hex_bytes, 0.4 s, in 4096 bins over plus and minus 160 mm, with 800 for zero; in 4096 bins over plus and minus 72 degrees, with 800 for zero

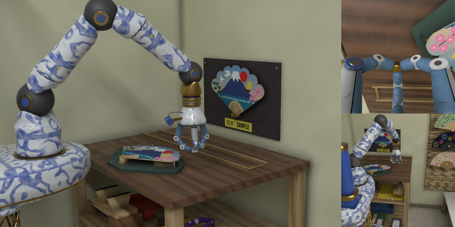R 60 398 1402, 1 100 0, -11 0 99, 11, tips 0 -15 132, 11 6 132, -11 6 132. Base. Camera 473, -1 19 98, 100 3 0

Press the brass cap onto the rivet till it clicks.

BCFA787CE8007FB7D5FFF80080E7F37E77F07F281A7F27E6800800800
